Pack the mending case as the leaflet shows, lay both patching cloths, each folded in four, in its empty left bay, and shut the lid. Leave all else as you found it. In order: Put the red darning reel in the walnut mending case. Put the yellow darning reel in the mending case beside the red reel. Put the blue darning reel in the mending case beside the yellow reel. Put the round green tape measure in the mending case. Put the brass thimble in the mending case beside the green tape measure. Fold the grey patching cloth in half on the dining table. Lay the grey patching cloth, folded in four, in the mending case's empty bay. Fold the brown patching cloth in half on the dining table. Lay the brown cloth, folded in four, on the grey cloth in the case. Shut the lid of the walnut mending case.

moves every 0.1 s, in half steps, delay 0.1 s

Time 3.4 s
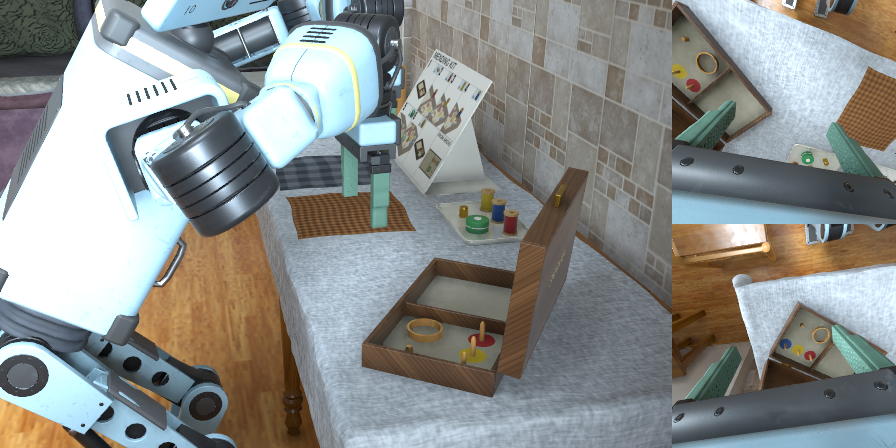C522 R503600505500600501471499596110e465566441 L510600587499600500472500596110e481557657

hold
B499500496
B498502487
B496504474
B494505461
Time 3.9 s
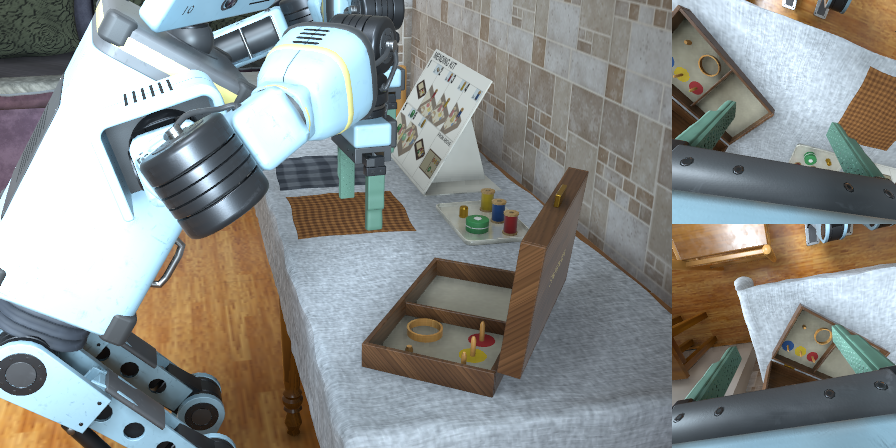C522 R501600502500600501474499597110e463566440 L510600584499600500475500597110e482557656

B492506450
B491508440
B490509433
B489510428
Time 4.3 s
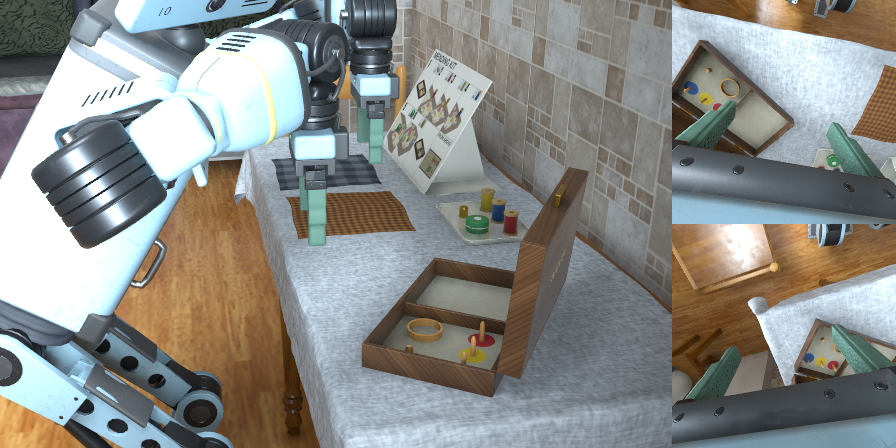C522 R484600490500600501490499599110e439566435 L506600569499600500491499600110e490557645

B489510426
B489510426
B490510428
B490509432
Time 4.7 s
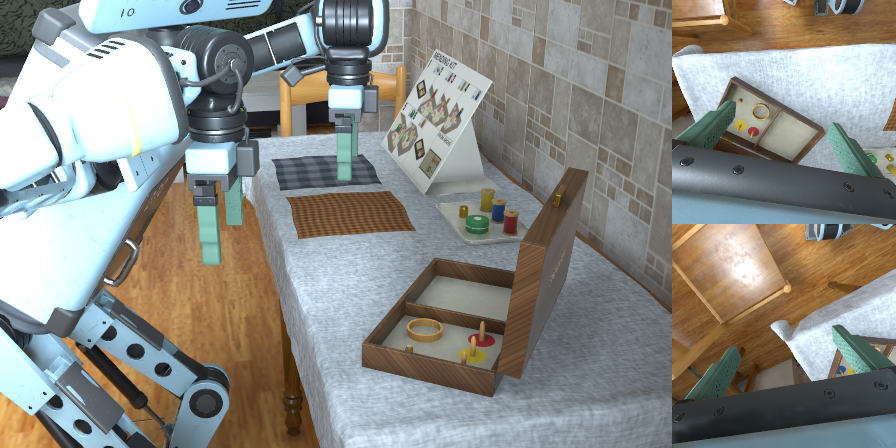C522 R457600477500600501513499599110e401566433 L497600549499600501513499599110e498557628

B491508440
B492507449
B494506459
B496504471
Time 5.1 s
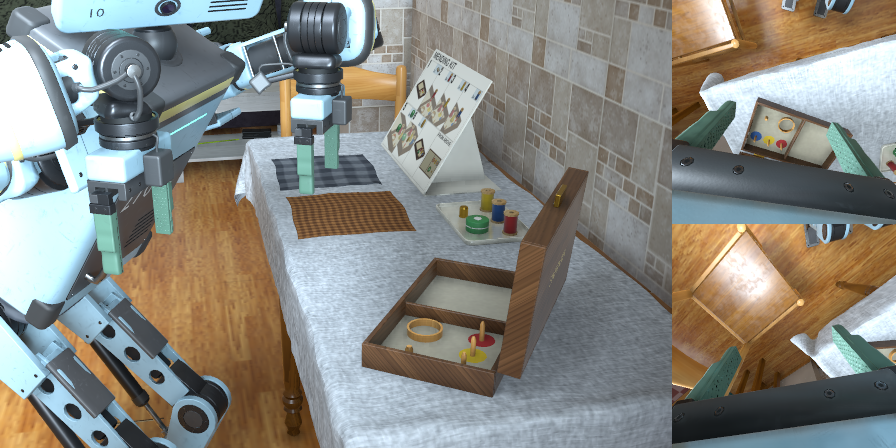C522 R435600472500600501530499595110e370566439 L487600536499600501530499595110e502557612

B498502484
hold
hold
hold
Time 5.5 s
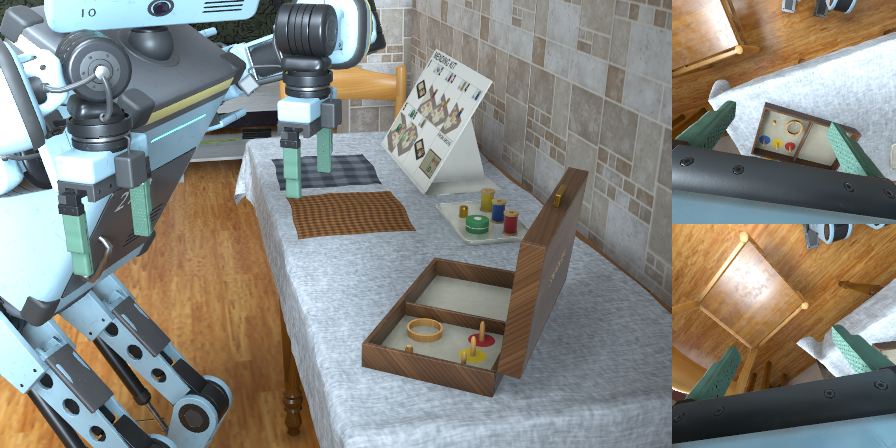C522 R430600471500600501534499594110e361566442 L484600533500600501534500594110e502557607

hold
hold
L522508525501496498496
L544516550499492496492
L561520568499488496500
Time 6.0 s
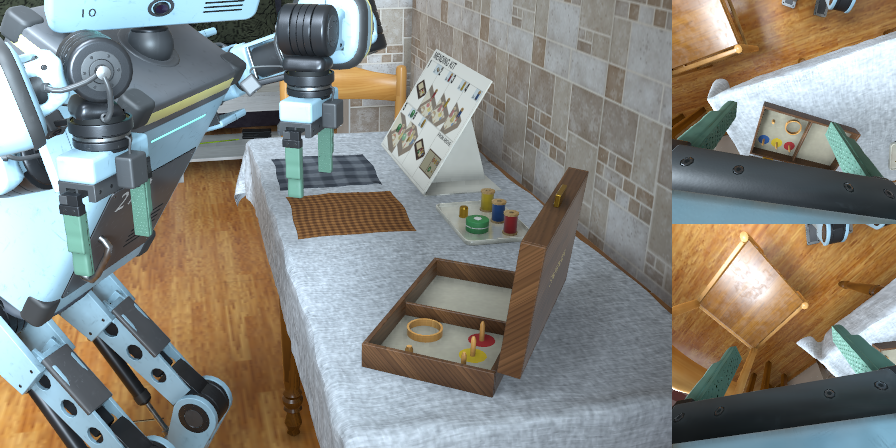C522 R430600471500600501534499594110e361566442 L486601535500600501533499594106e503557609

L567524576501488496495
L569526579501488496500
L569524579500486494495e514510586
L571524579500486494500
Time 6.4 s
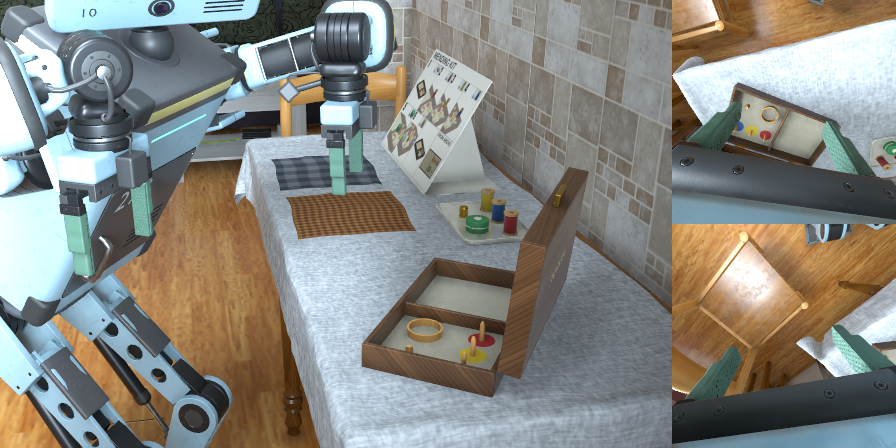C522 R430600471500600501534499594110e361566442 L500606551503600501525499597097e509561626

L571524579500488494495
L570526581502486494500
L571524579502486494496
L571524579500488494500
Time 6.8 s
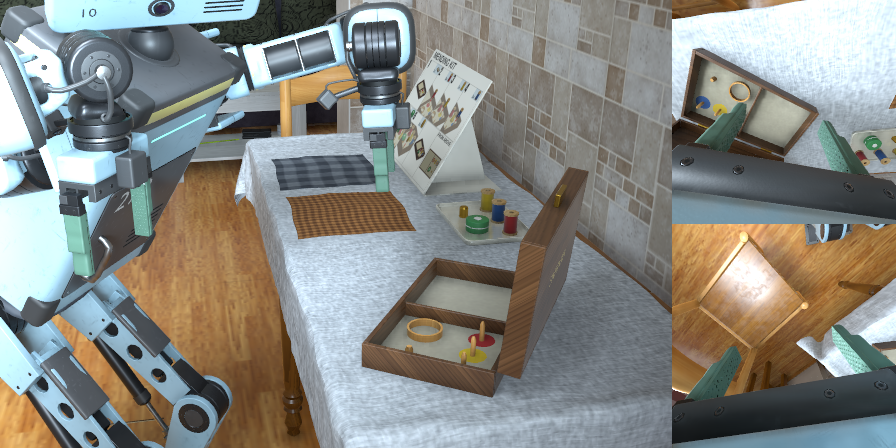C522 R430600471500600501534499594110e361566442 L516611568508600501514498599087e511565644

L569524579500488494495
L569524579500486494500e487514565
L571524579500486494495e484510562
L570524581500486494500
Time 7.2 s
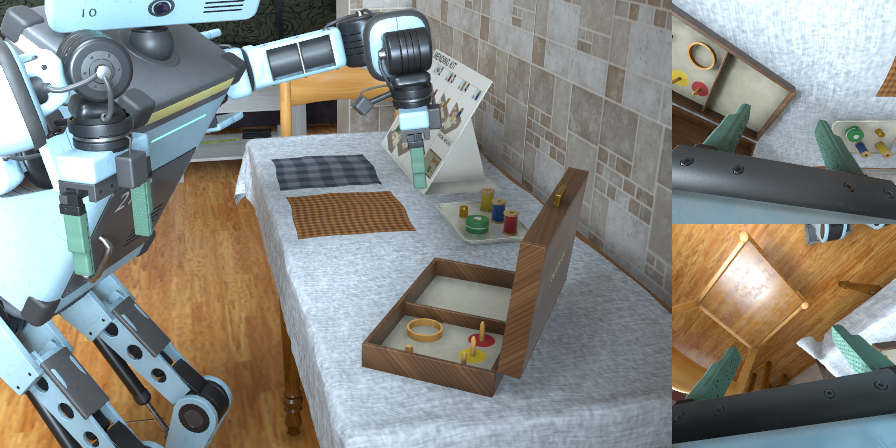C522 R430600471500600501534499594110e361566442 L531617585512599502504498600078e509569660

L570524581502486494495
L571524579502488494500
L571524579500488494495
L570524581500486494500
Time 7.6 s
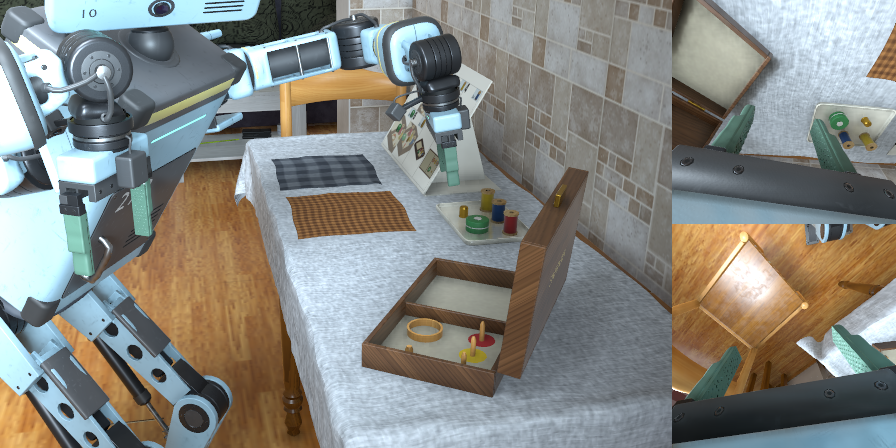C522 R430600471500600501534499594110e361566442 L547622603516599503494498600068e506573671

L569524579500486494496
L570524581500486494500e489510524
L570524581500488492495e490508520
L569524579502488492500e495510511
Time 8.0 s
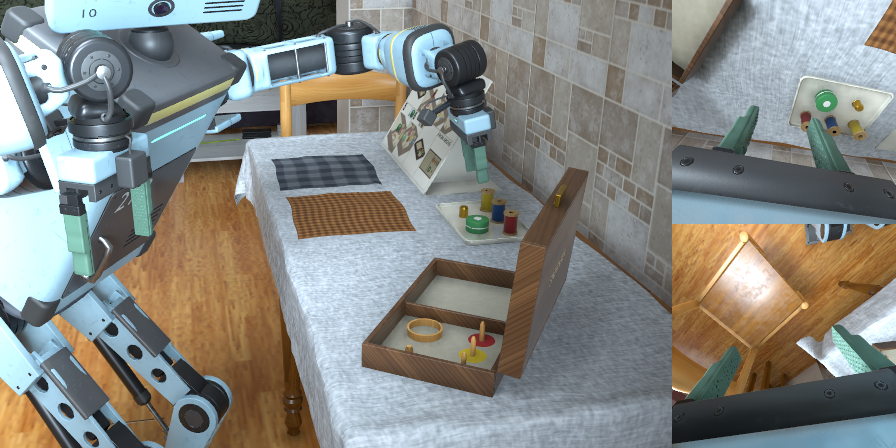C522 R430600471500600501534499594110e361566442 L563627620520598504483499599059e503577678

L569528579502486494496
L563542571500488494500
L551558559500490494500
L533562537
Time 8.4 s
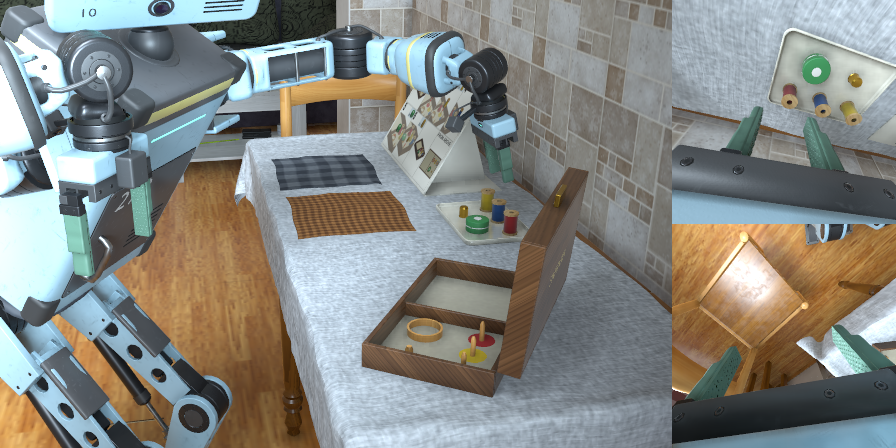C522 R430600471500600501534499594110e361566442 L577634637523597507474499597050e502580679

L513552514
L503530503
L500510500
hold
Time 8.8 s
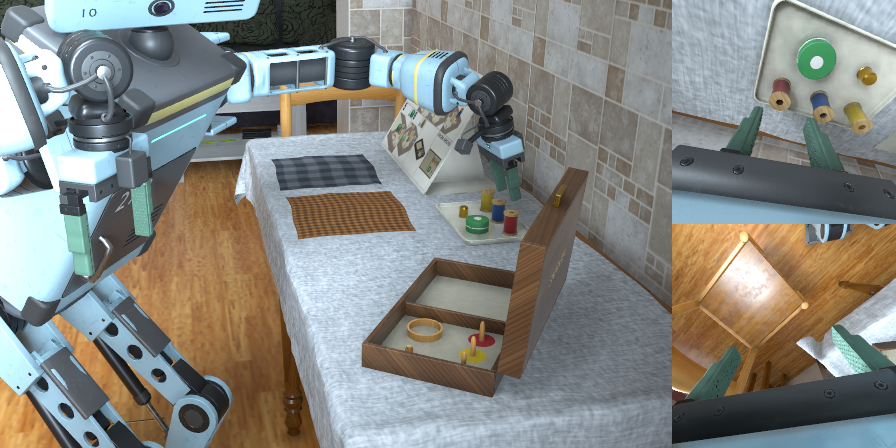C522 R430600471500600501534499594110e361566442 L582645642525597507472500596050e503585678

hold
L509526497500498500500
L515550492
L510556493
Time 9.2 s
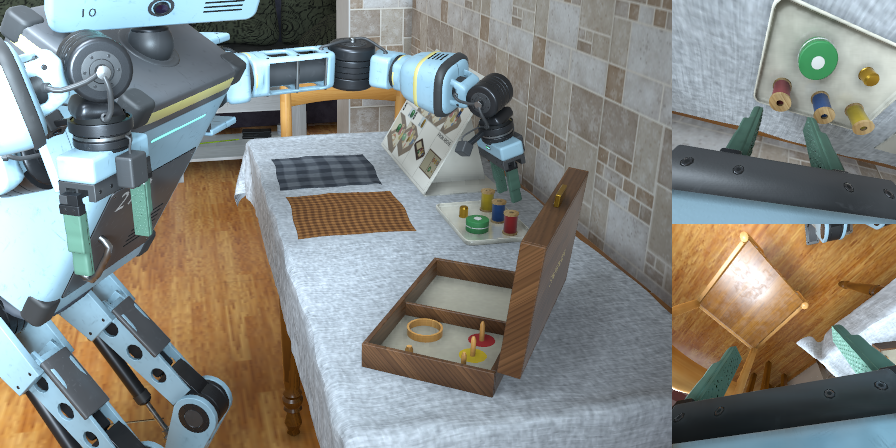C522 R430600471500600501534499594110e361566442 L582647642525597507471500596050e503586678

L505544497
L502526501
L500508500
hold
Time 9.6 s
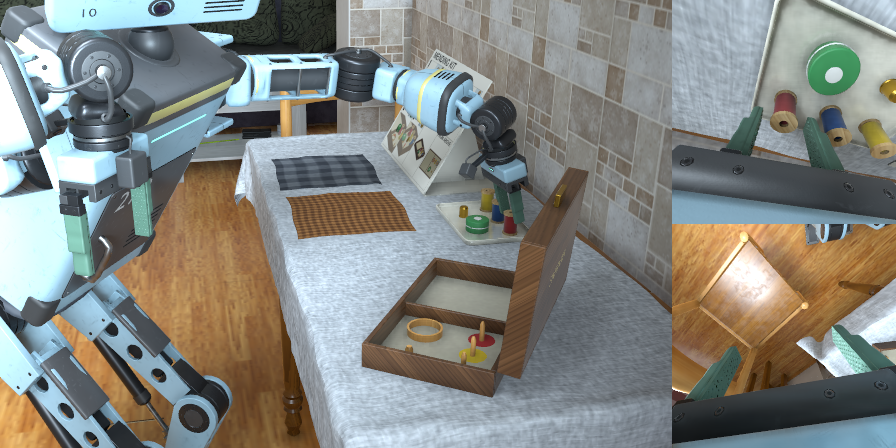C522 R430600471500600501534499594110e361566442 L584657641525597508471500596050e505590675

L500498500500500500474
hold
hold
hold
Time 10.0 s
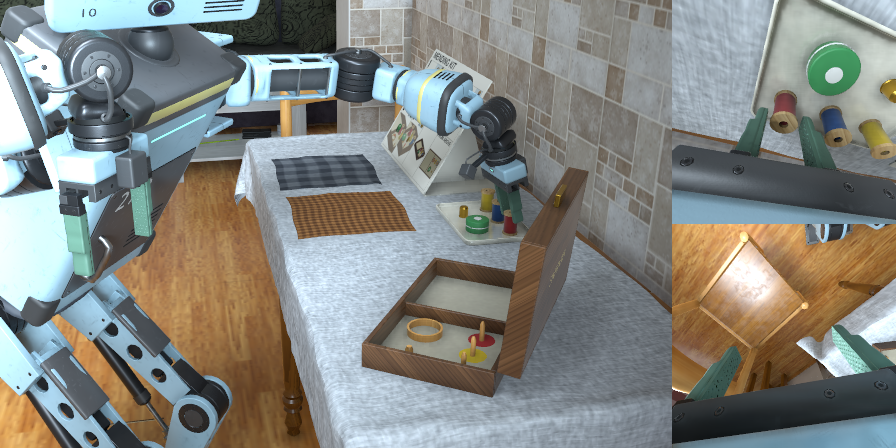C522 R430600471500600501534499594110e361566442 L584657641525597508471500596032e505590675

hold
hold
L500468500
L499434496500502500490
L492418477500506500500e499458502
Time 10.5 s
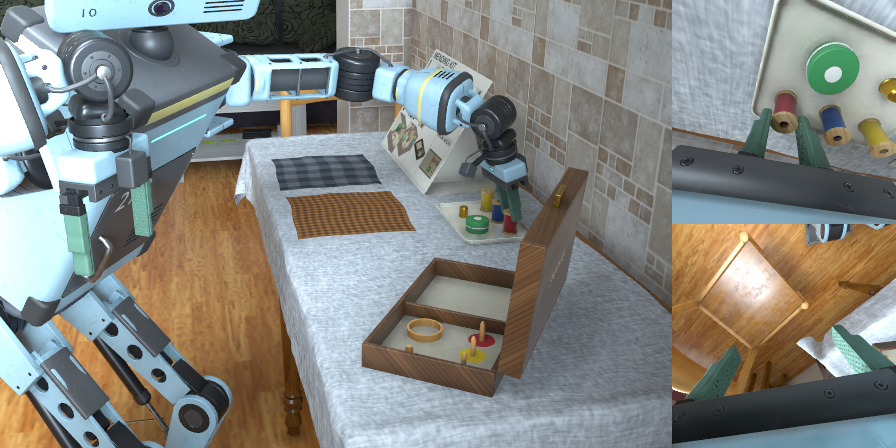C522 R430600471500600501534499594110e361566442 L584655641525597508471500596030e505589675

L486422454500514500500e501460496
L480446425500524500500
L474478405500532500500
L472494396500534500500
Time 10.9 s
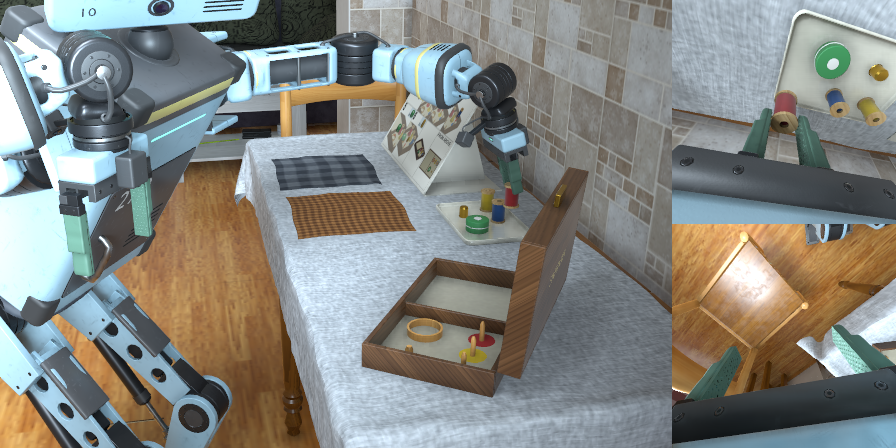C522 R430600471500600501534499594110e361565442 L581639631526597505482500598030e505581674

L471498393500534500500
L471500393500534500500
L470500395500534500500
L470500395499534502500
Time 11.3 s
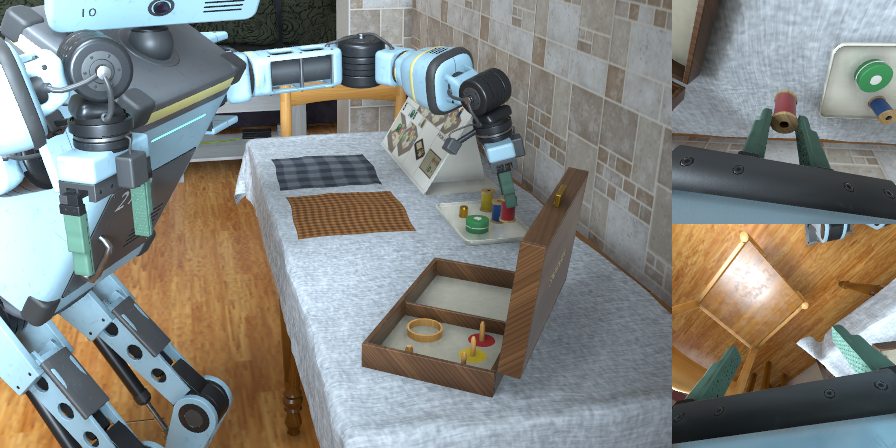C522 R430600471500600501534499594110e361565442 L575638608526596498508500600030e508581666

L470500395499534502500e517496442
L470500395500534500500e516496440
L470500395501536498500e511496441
L470500395500536500500
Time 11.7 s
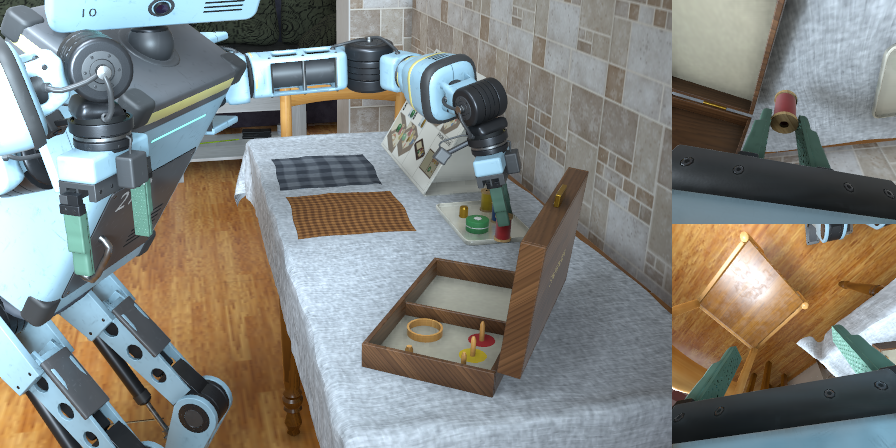C522 R430600471500600501534499594110e361566442 L568638585524597492533500594030e512581654

L470498395498534499500
L470502395498534499500
L471500393500534500500
L468500395500534500500
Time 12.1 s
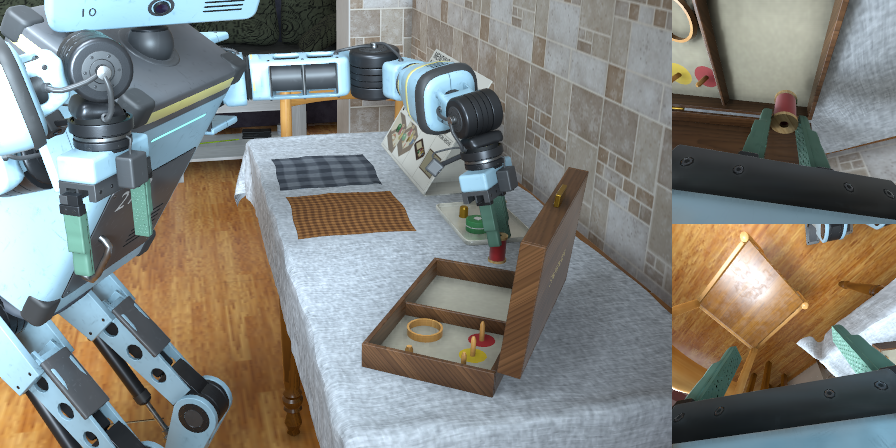C522 R430600471500600501534499594110e361565442 L561638562521596485557500582030e513582639

L468500397501534498500
L471508400501532498500
L473518407500530500500
L481534438500520500500
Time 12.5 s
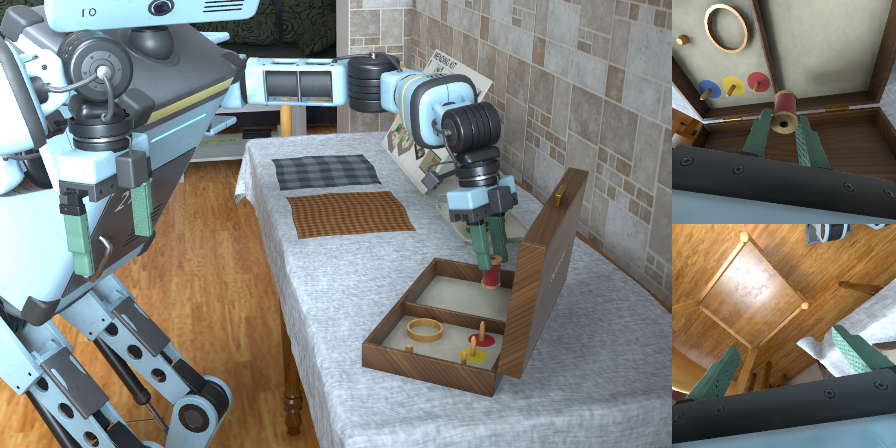C522 R430600471500600501534499594110e361565442 L554639540517597480576500565030e512583620

L491542472498510499500
L500528492498504499500
L500510500
L498500499
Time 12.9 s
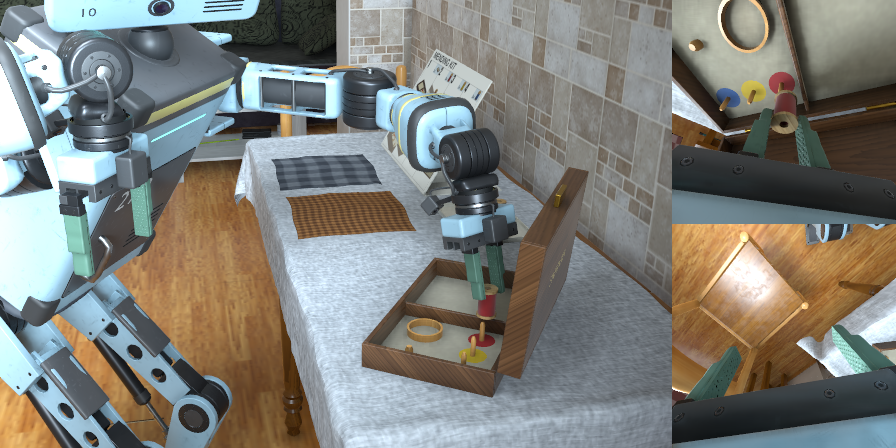C522 R430600471500600501534499594110e361565442 L552646531515596478582500557030e510588612

hold
L500500500
L495506494
L490512491
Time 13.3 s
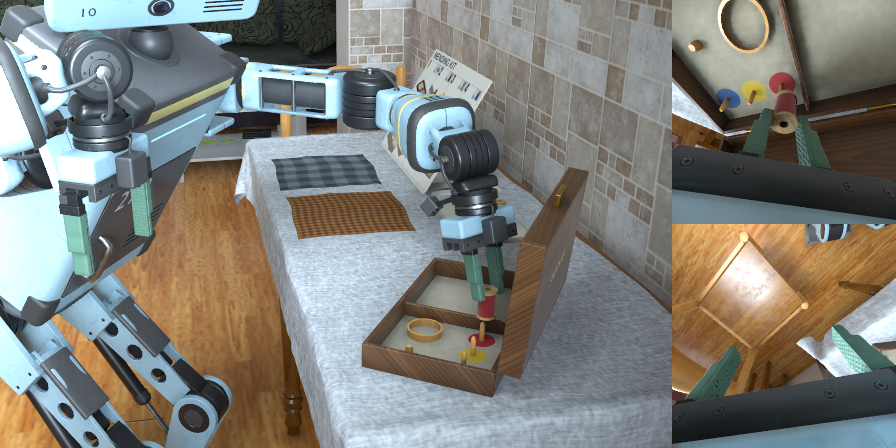C522 R430600471500600501534499594110e361565442 L551646531515596478582500557030e510588612

L492518491
L499524498
L501532502
L499536502
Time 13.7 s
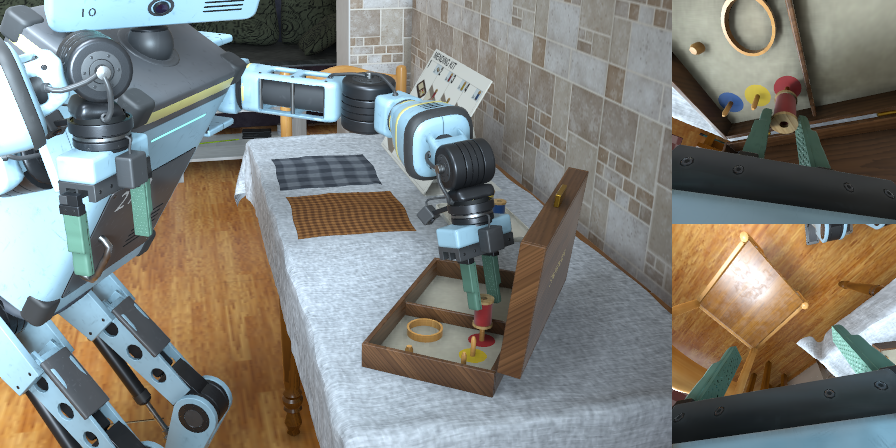C522 R430600471500600501534499594110e361565442 L550650529515596478582500557030e509590611

L500528500
L500518500
hold
L500502500
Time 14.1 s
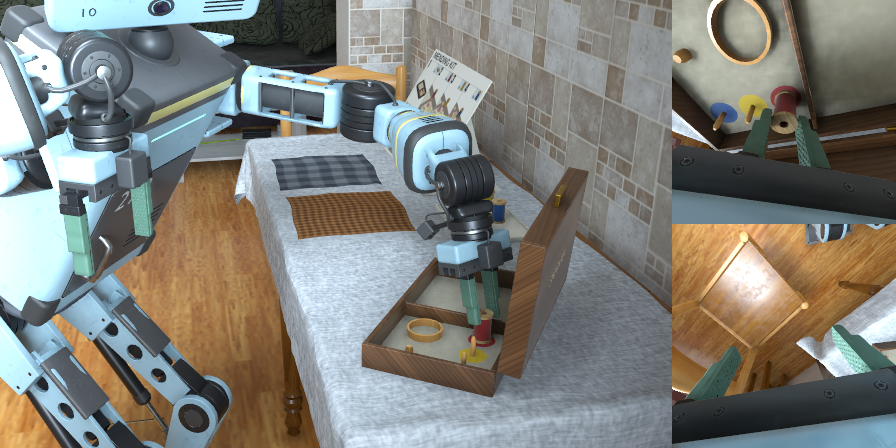C522 R430600471500600501534499594110e361565442 L550656530515596478582500557030e509593611

hold
hold
L500500500500500500510
L500500500500500500506
hold
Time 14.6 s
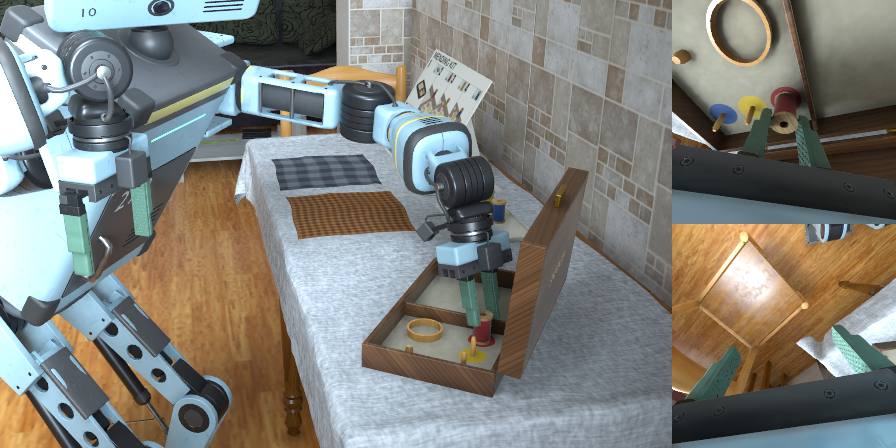C522 R430600471500600501534499594110e361565442 L550656530515596478582500557036e509593611

hold
L502482501
L501450502
L504434522500494500500
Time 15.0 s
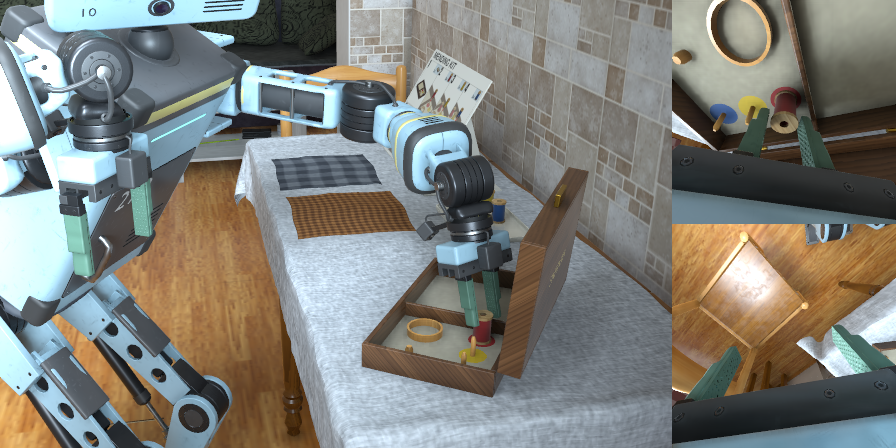C522 R430600471500600501534499594110e361566442 L550655530515596478582500557036e509592611

L509440555500486500500
L514460586500480500503
L520480602500474500500
L520496608499472502500e510484595
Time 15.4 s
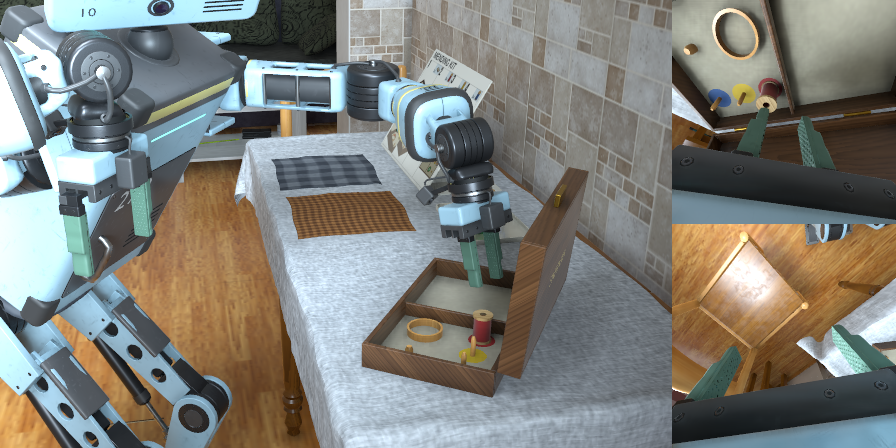C522 R430600471500600501534499594110e361566442 L552642541517596480577500564039e512585623

L520500608499474502500
L520500610502474501500
L520500610502472501500
L520498608499472502503
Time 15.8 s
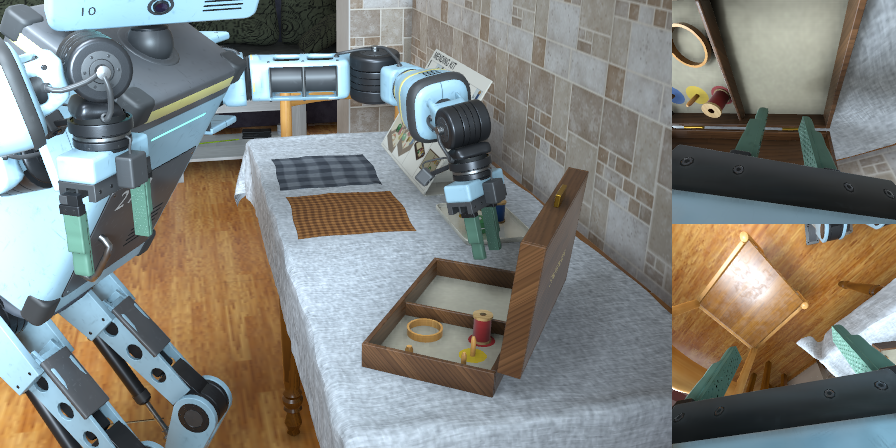C522 R430600471500600501534499594110e361566442 L557642564521596484562500579039e513583643

L520498610499472502500
L520498610500474500500
L520500608500474500500
L520500608502472501500
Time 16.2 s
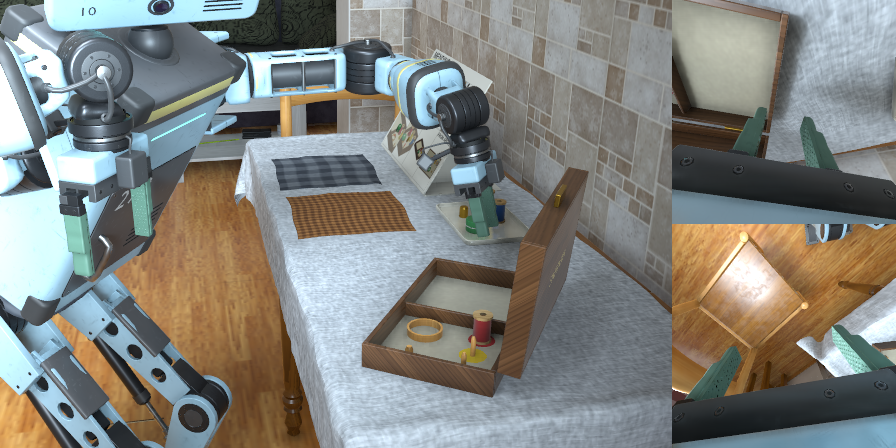C522 R430600471500600501534499594110e361566442 L561641588524596488544500590042e510583662

L520500610502472501500
L520498610500472500503e472494560
L520498608500474500500e472492554
L520498610500474500505
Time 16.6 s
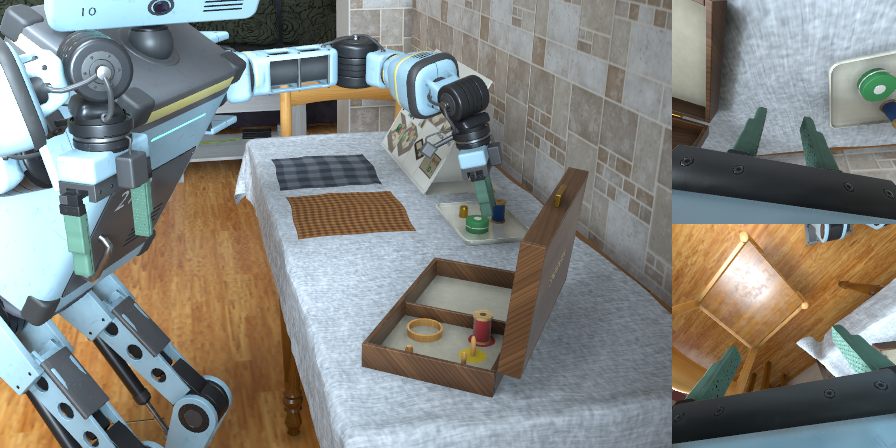C522 R430600471500600501534499594110e361566442 L566641612526596494524500597042e504583676

L520498608500472500500
L520500610500472500500
L520498610500474500500
L518498609500474500500
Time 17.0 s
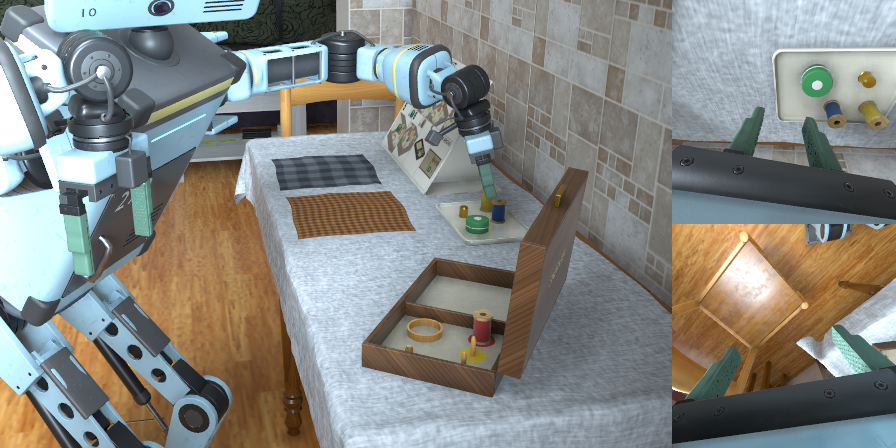C522 R430600471500600501534499594110e361566442 L571641636526596499503500600047e497583687

L518498609502472501500
L520500610502472501503
L520504608500472500500
L516516588500478500500e488500511
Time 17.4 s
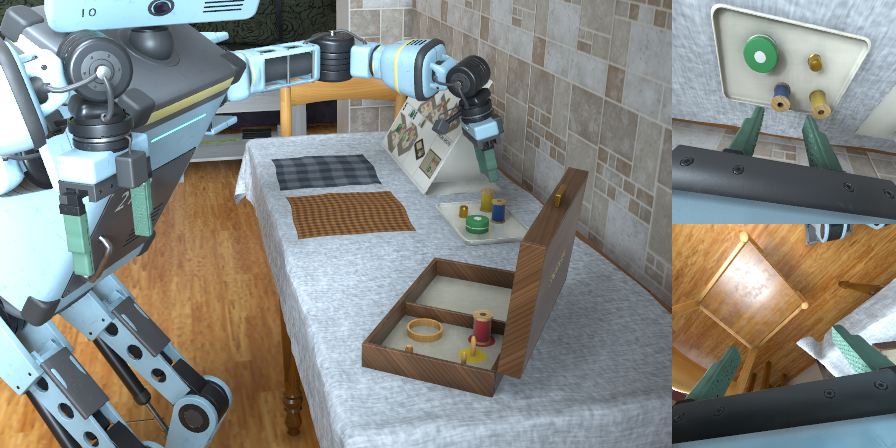C522 R430600471500600501534499594110e361566442 L575640661525597505483500599050e492584693

L509534555500486500500
L503532524
L500518508502498499500
hold
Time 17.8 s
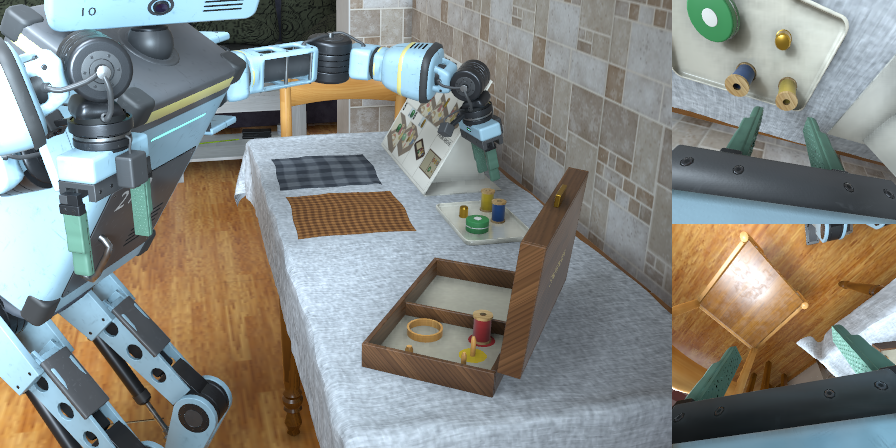C522 R430600471500600501534499594110e361565442 L577646674524597507472500596050e491585694

hold
hold
L504526499
L506548500499500502500
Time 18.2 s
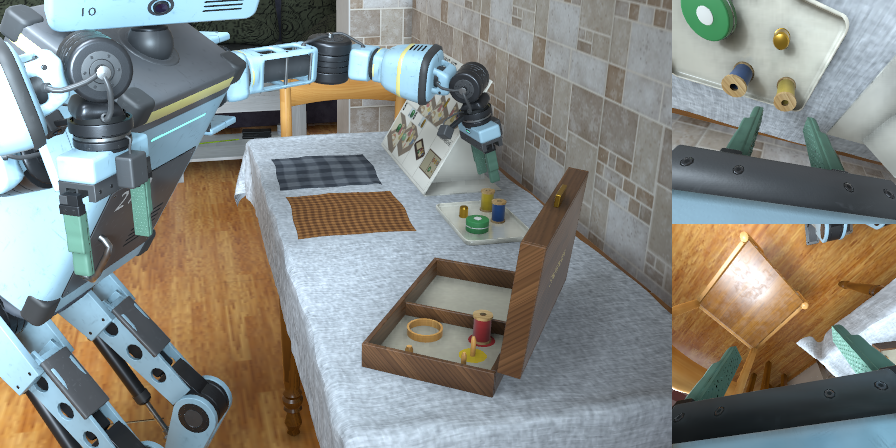C522 R430600471500600501534499594110e361565442 L577646674525596508471500596050e491585695

L504552501
L500540500
L500522500
L500508500
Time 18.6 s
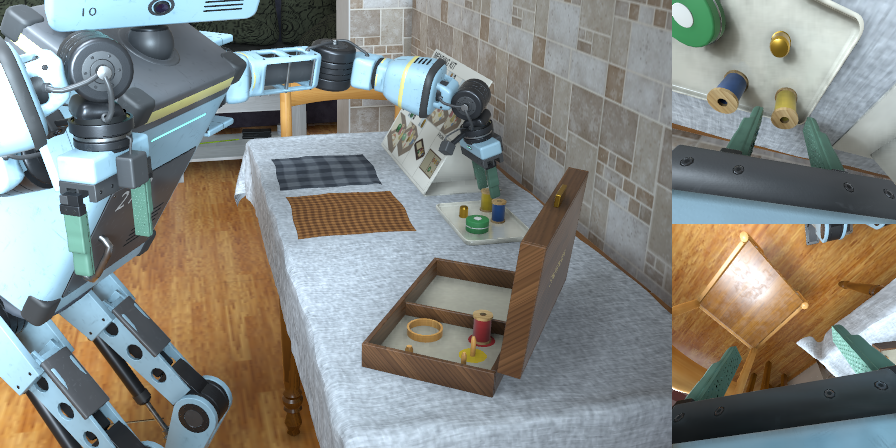C522 R430600471500600501534499594110e361565442 L578656674524597508471500596050e492588693

hold
L500500500498500499474
hold
L500500500500500500500
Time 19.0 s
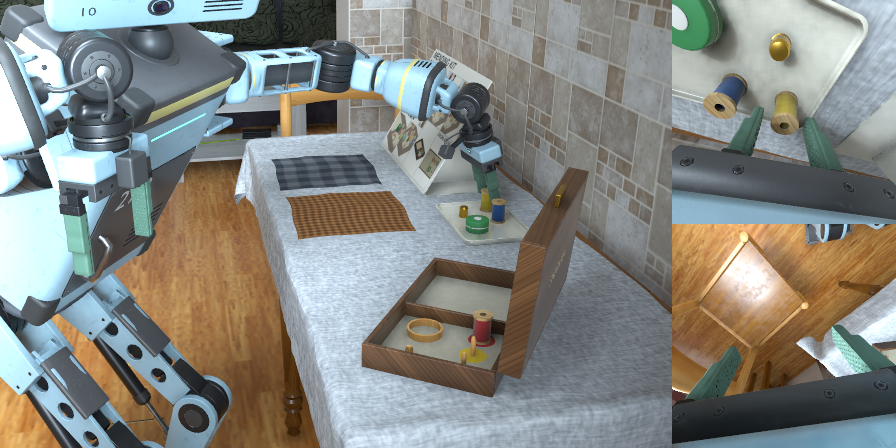C522 R430600471500600501534499594110e361565442 L578657674525597507471500596041e492589693

L500500500
hold
hold
L500468500500500500490
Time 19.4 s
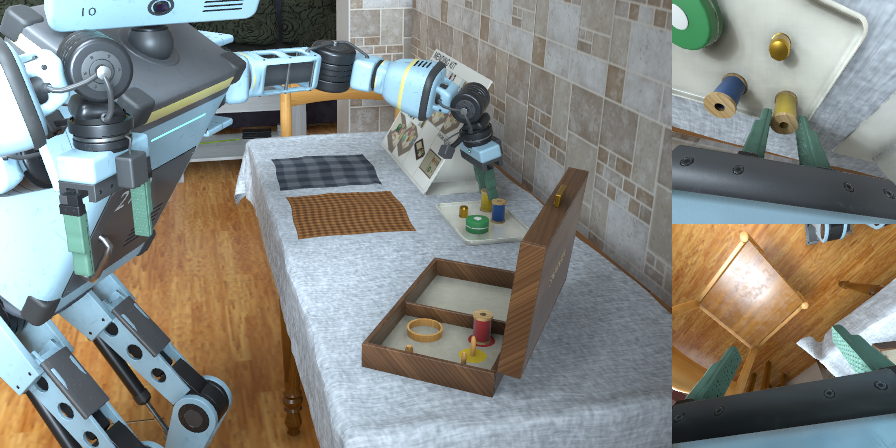C522 R430600471500600501534499594110e361565442 L578657674525597507471500596030e492589693

L499434496500502500500
L496416478500506500500
L490422455500510500500
L486448427500516500500e506478493
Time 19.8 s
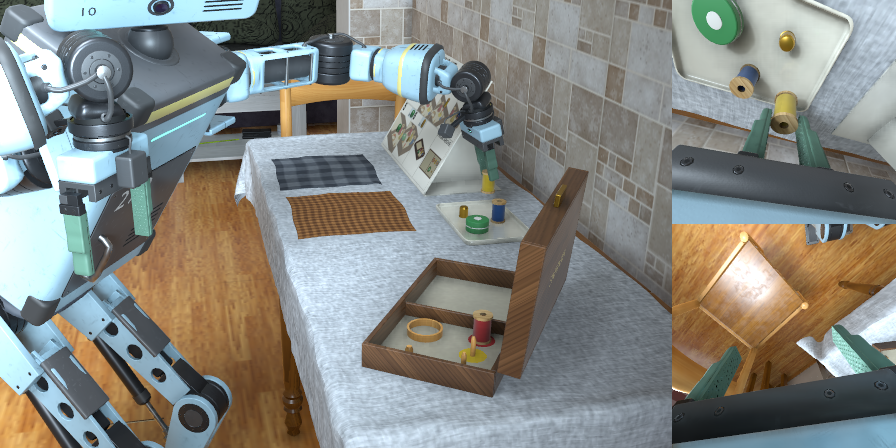C522 R430600471500600501534499594110e361565442 L577643671525597506474500597030e492585694

L481476407499520502500e510484488
L479494396499524502500
L479500394500524500500
L479498394500524500500
